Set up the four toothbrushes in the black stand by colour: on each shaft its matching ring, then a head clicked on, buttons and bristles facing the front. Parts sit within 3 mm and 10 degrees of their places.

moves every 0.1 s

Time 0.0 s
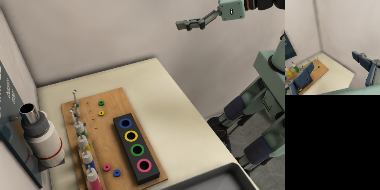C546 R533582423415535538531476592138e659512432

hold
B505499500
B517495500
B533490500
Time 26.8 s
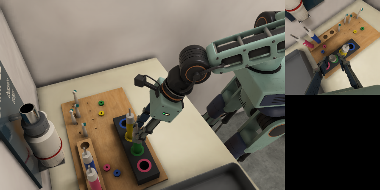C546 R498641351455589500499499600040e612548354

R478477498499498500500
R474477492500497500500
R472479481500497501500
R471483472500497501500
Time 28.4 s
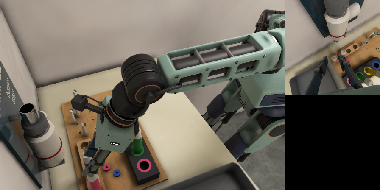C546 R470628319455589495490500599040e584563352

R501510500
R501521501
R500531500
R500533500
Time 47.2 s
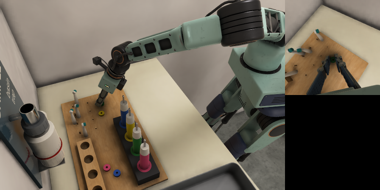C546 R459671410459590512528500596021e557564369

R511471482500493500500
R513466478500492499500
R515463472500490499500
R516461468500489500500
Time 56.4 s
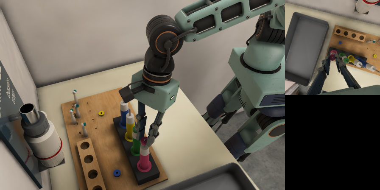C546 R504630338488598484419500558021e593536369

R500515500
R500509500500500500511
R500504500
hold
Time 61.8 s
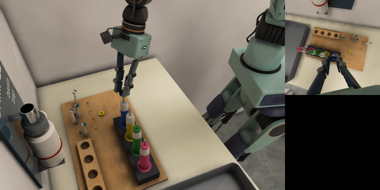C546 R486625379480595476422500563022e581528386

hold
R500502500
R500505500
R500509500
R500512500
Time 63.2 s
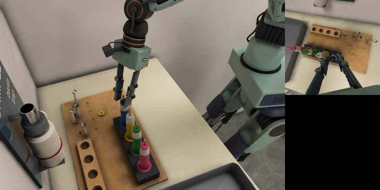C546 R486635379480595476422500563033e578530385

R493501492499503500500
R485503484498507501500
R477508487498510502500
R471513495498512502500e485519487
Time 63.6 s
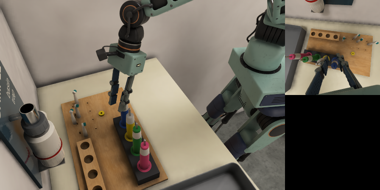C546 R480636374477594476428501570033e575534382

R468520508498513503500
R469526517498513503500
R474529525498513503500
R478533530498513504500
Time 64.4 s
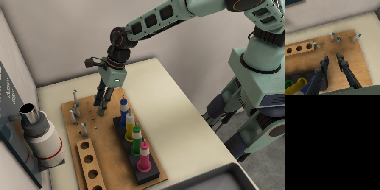C546 R461661393462591482458500591033e557549382

R498517513
R500510504
R500504500
R500501500
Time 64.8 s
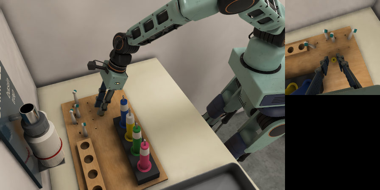C546 R461667397460590483461500592033e554551384

hold
hold
R500506500
R501512500e496509496
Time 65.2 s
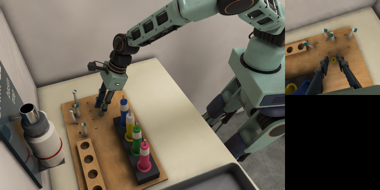C546 R461668397460590483461500592033e554551384

R501514500e496509496
R500510499500501500500e497506498
R500505501e498503500
Re499501500
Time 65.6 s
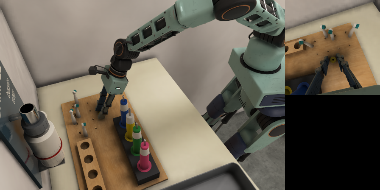C546 R461672397460590484462500593033e552554382

hold
R500500499501500500484
hold
R500501500
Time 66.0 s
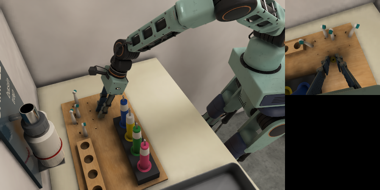C546 R461672397460590484462499593023e552555382

hold
hold
hold
R500501500500500500494
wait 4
R501490495499499499500
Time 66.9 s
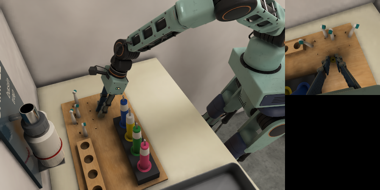C546 R461672397460590484462499593022e552555382

R502478489
R504465483500499500500
R507458477
R512454475501498500500
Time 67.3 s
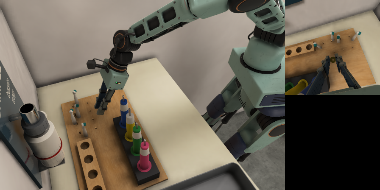C546 R463658390460590483461500592022e560547380

R516453474
R522455474500498500500
R527458474500498500500
R531461475500498500500
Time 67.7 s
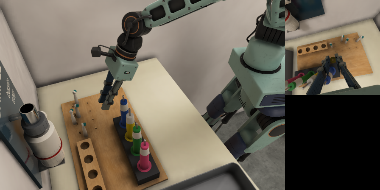C546 R472639379460590482458499591022e577536378

R533464475500498499500e542481498
R534467475500498499500
R533472477
R527481483500499499500
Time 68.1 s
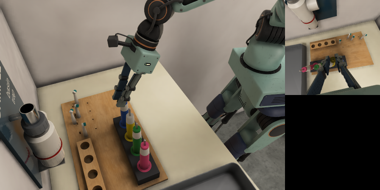C546 R487624368461590482456499590022e595528378

R519490488500498499500
R510501493
R503508498
R500509499
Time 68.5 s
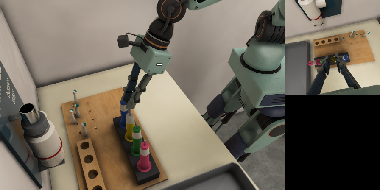C546 R492623365462591481454500589022e599526379

R499505500
R500503500
hold
hold
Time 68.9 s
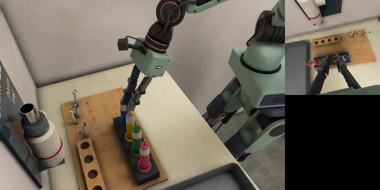C546 R492625365462591481454500589022e599526378

hold
R500502500
R500505500500500501500
R499509500
R500512501
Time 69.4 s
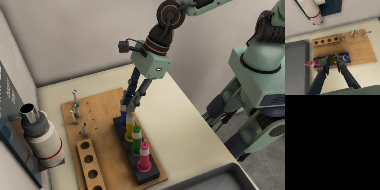C546 R492627365461590481454499589022e598527378

R500516500
R500518500
R500515500
R500509500500500500510
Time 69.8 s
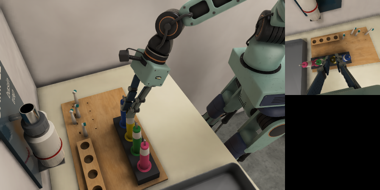C546 R492634365461590481454499589022e595528377

R500504500
hold
hold
hold
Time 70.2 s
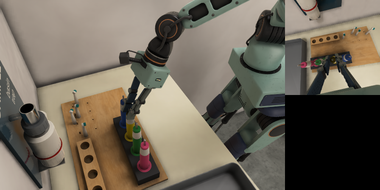C546 R492635365461590481454499589023e595529377

hold
hold
hold
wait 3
Re497496507
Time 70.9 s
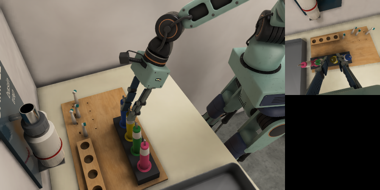C546 R492635365461590481454499589032e595529377

Re495493513
R504498503499500501497e499489517
R512494509498498502500e506483524
R519490516498496503500e512478534
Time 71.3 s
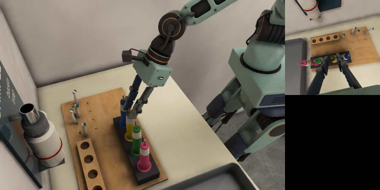C546 R493635366460590480454499589029e595523385

R522488524497495505500e515476545
R522487528497494505500e515476554
R521487529497494505500e513480557
R518489529497494505500e513485555
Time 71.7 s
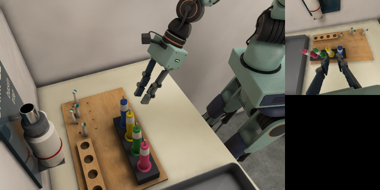C546 R503628378455585472446499584029e602513408

R515492525497495503500
R510496518498496502500
R504501508
R500504501500500500500
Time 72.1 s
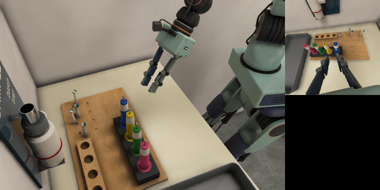C546 R508626386453582466441500581029e605511421

hold
hold
hold
R490503504501499499500
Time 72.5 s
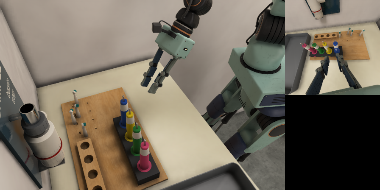C546 R508627386453582466441500581029e605511420

R478507508501498499500
R467511512501498499500
R462512515501498498500
R457513517501497498500
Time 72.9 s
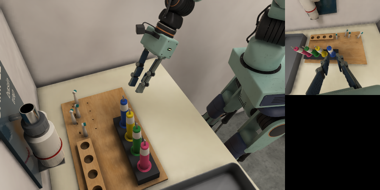C546 R495631391457584466439500579029e592516405

R452515518502496498500
R451515519502497499500e449531479
R450515520502497499500e449534486
R451515519502497499500e451535495
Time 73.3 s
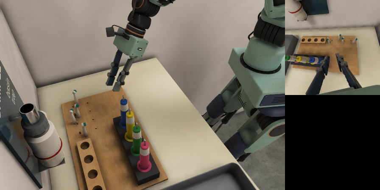C546 R477637398461586467435500576029e569530395

R450516520502496498500
R451516519502497499500
R452516519502497499500
R454515518502497499500
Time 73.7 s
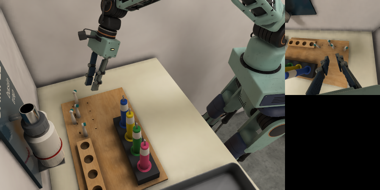C546 R453645407467589467430501572029e549547398

R459515515501498500500
R465513513501498500500
R473511510
R484509505501500501500
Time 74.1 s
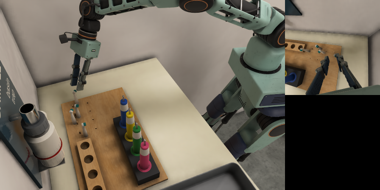C546 R439651413470590468428501569029e536562406

R495507501
hold
R500501500500500501500
hold
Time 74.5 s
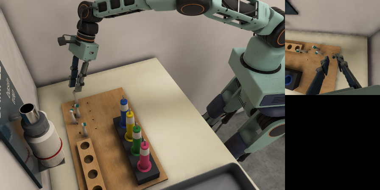C546 R436653414469590468428500569029e536563407

hold
R500509500
R499519500
R499527500
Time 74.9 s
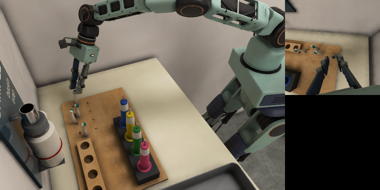C546 R437656414469590468428500569029e535565407

R499528500
R500525500
R500516500
R500508500
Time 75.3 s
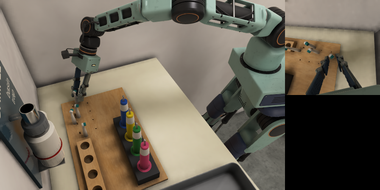C546 R436667414469590468428500569029e533570407

hold
R500500500
R500500500501500500471
hold
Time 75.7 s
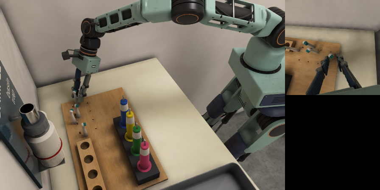C546 R436668414469590468428500569029e533571407

R500501499500500500500
hold
hold
hold
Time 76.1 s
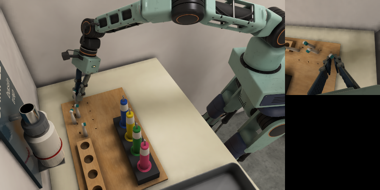C546 R436668414469590468428499569013e533571407

hold
hold
R506491496500504500500
R513480492500508500500
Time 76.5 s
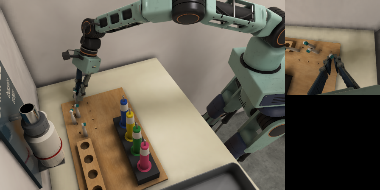C546 R437667413468590469430500571012e534569405

R522470486500512500500
R529467482500514499500e533463466
R533464478501516499500
R535464477501517499500
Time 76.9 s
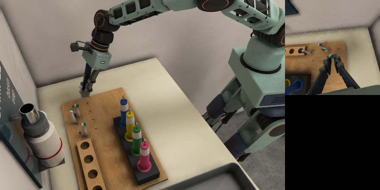C546 R447655407463589475443499582012e548552392

R536464476500518499500
R537464476500519499500
R537465476501519499500
R536466475501519499500
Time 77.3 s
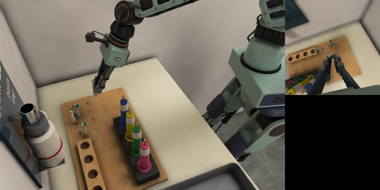C546 R465638395457589487470499596012e570539380

R537465474500519499500
R537466475500518499500e555498471
R536468475501517500500
R534472476501516500500
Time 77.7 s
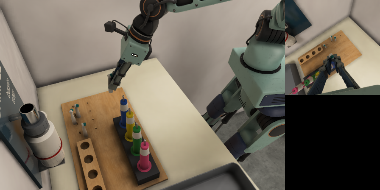C546 R481623384455589499497500600012e594536368

R526480481501513499500
R518490487500510499500
R508500493500506500500
R503507498
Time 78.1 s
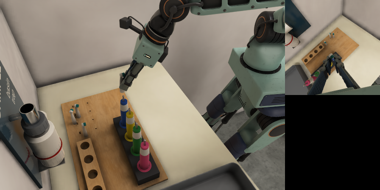C546 R489618378456589506512499599012e605540361

R500508500
R499506500
hold
R500501500
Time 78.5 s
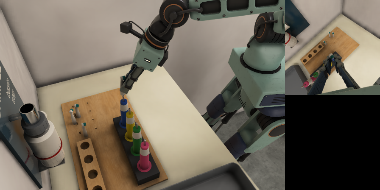C546 R489621378456590506512499599012e605541361

hold
hold
R500502499500501499500
R501505499500502499500
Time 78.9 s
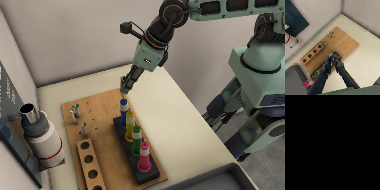C546 R489622378457590507513499599012e605541360

R500508499
R500510500
R500512501
R500513500
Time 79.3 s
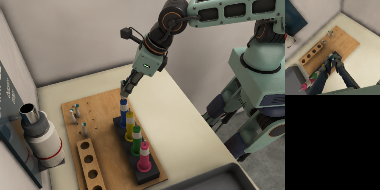C546 R489625378456590507514499599012e604542359

R501514500
R500516500
R502516500
R502518500
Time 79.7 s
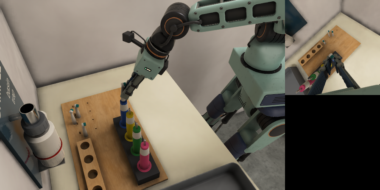C546 R490629378455589507514499599012e604543359

R500517499
hold
hold
R501505500
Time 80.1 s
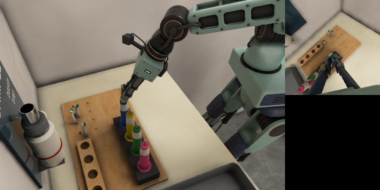C546 R489629378455589507514499599012e604544359

R501501500
R500497500
R500494500
hold
